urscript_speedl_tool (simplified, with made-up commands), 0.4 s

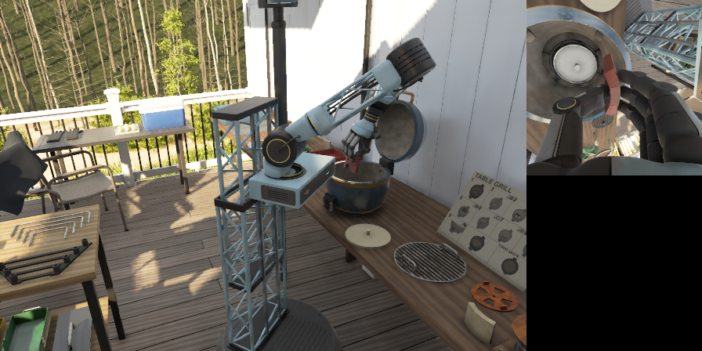R 383 602 1634, -38 92 -1, -88 -37 -31, 11, tips 0 -18 176, 30 13 177, 0 17 178, -30 13 177. Base. Camera 894, -2 38 92, 100 5 0

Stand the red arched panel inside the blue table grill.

speedl(in_tool([-0.051, -0.012, 0.160, -0.02, 0.00, 0.02]), a=5)
rq_move(255)
set_thumb([0.000, -0.003, 0.000])
set_index([0.000, 0.003, 0.001])
set_middle([0.000, 0.000, 0.000])
set_ring([0.000, 0.000, 0.000])
set_base([0.000, 0.000, 0.000])
